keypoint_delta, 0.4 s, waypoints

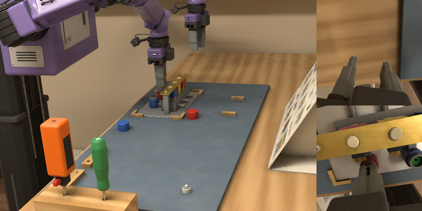R -23 487 1589, 0 100 0, -32 0 -95, 5. L 118 430 1839, 0 100 0, -58 -1 -82, 40. Base. Camera 558, -2 34 94, 100 7 0

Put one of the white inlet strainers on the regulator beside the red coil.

R499503500500500495503500503 L499499499500501502501501501 B500500500
